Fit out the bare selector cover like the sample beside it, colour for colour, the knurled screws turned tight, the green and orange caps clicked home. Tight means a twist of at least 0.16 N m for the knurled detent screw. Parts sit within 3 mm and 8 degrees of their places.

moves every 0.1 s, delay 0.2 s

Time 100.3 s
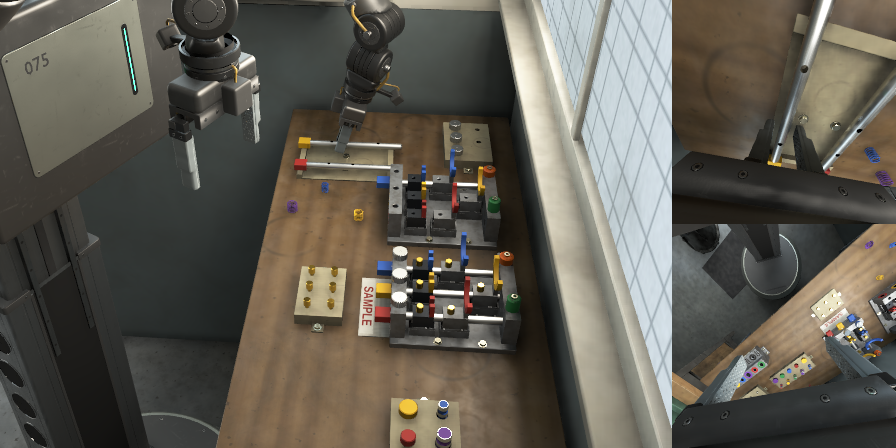C539 R467645456500600500552500585110e441552402 L503740609474597502494500400028e491619616

hold
hold
hold
hold
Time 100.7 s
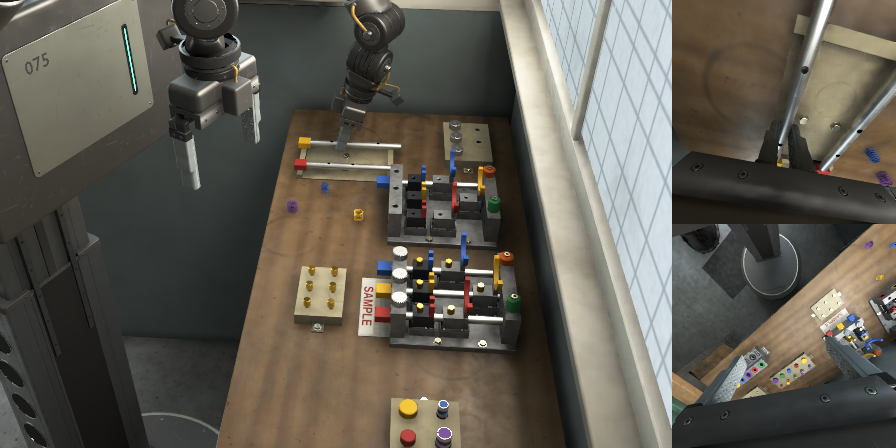C539 R467645456500600500552500585110e441552402 L503741609474597502494500400013e491620616

L500497500
L499486499
L498472495
L492464483
L485464469
L480476457
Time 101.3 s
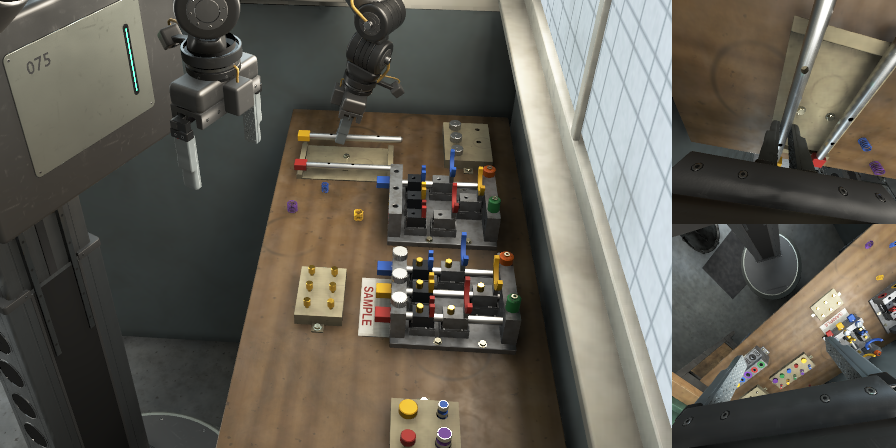C539 R467646456500600500552500585110e441552402 L503734608474597502494500400013e488617618

L478489450
L479498446
L480500445
L483500444
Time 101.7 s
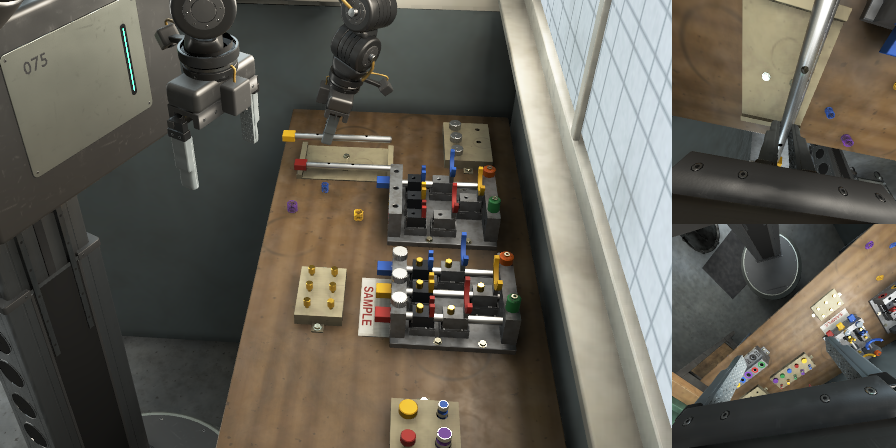C539 R466645456500600500552500585110e441552402 L496726593474597502494500400013e484614620

L487500443
L494503444
L500510448
L502520465e533521469
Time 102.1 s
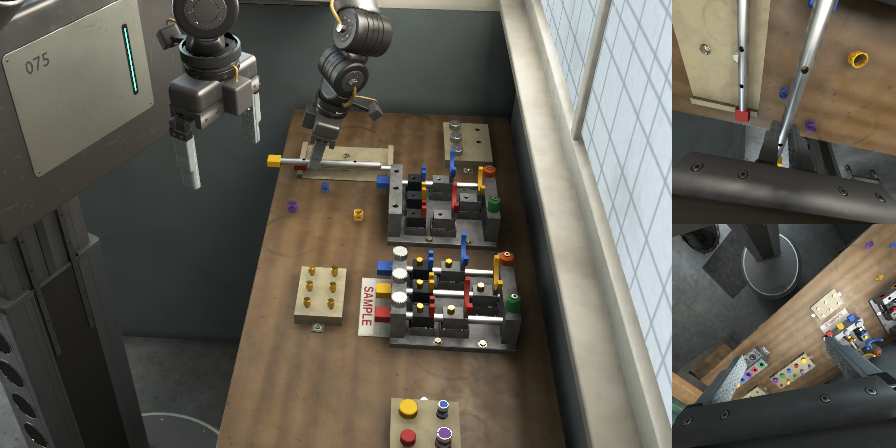C539 R467645456500600500552500585110e441552402 L490726568474597502494500400013e495620614

L502526484
L501518497
L499507500
hold
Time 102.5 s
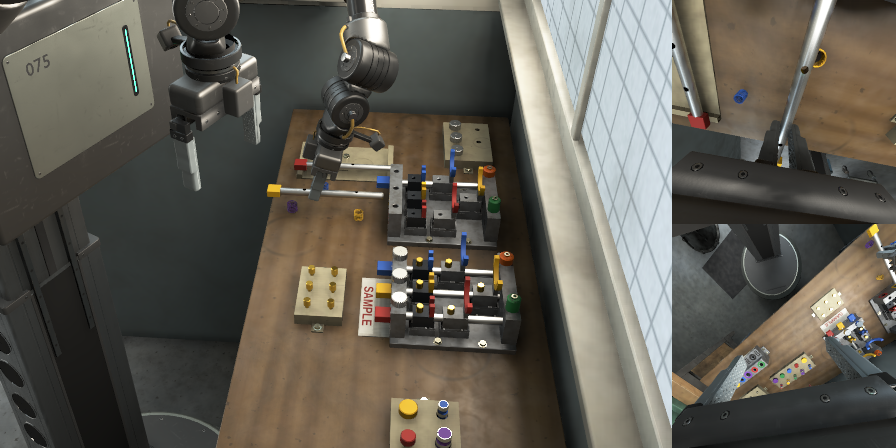C539 R467646456500600500552500585110e441552402 L491735556474596502494500400013e508629603

hold
hold
L500499500
L501499500
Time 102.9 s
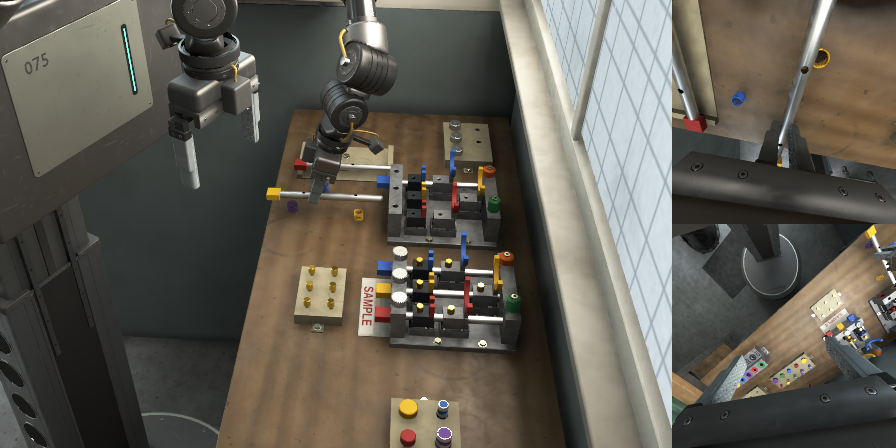C539 R467645456500600500552500585110e441552402 L490735556474597501494500400013e509630602

L504499500501499500500
L509498499
L512498498
L513499498
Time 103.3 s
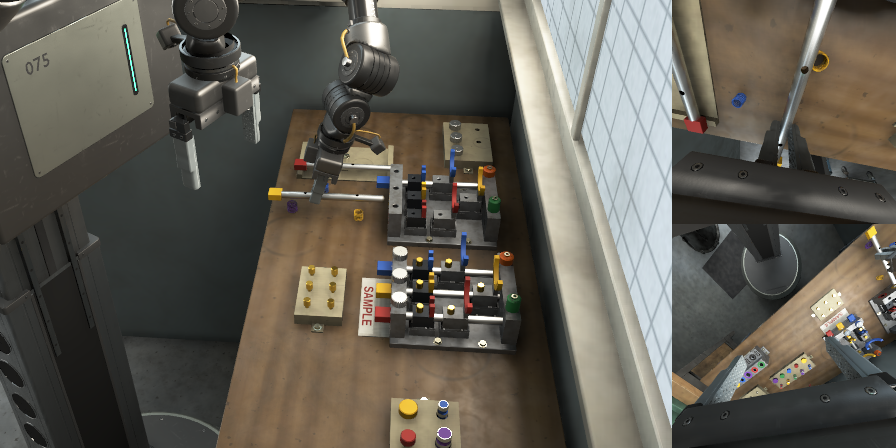C539 R467645456500600500552500585110e441552402 L491735556474596502494500400013e509630602

L516499498
L521499498
L525499498
L526499498
